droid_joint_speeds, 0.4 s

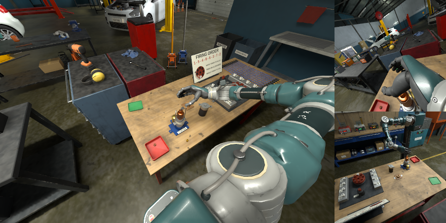R joints 60 102 -95 95 18 51 122, 406 -391 1126, 16 91 -38, 98 -10 16, 61, tips 15 9 124, 21 85 125, 4 84 126, -13 85 121, -28 87 109. Torso joints 833. Base. Head -38 50. Camera 112 -54 1550, 51 -39 -77, -62 -79 0

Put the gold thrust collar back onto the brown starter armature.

[-0.05, 0.14, 0.13, 0.15, -0.23, -0.22, 0.05, 0.37, 0.000, 0.000, 0.000, 0.000, 0.000, 0.000, 0.000, 0.000, 0.000, 0.000, 0.000, 0.000, 0.000, 0.000, 0.000, 0.000, 0.000, 0.000, 0.000, 0.00, 0.00]
